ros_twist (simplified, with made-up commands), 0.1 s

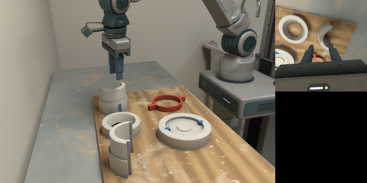R 613 168 165, 3 -11 -99, 28 -95 11, 42. Base. Camera 703 919 416, -19 -90 -39, -97 22 -3

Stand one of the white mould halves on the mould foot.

twist: {linear: {x: 0.002, y: -0.011, z: -0.144}, angular: {x: 0.00, y: -0.01, z: 0.09}}
gripper: {position: 0.042}
cmd_vel: {linear: {x: 0.000, y: 0.000}, angular: {z: 0.00}}
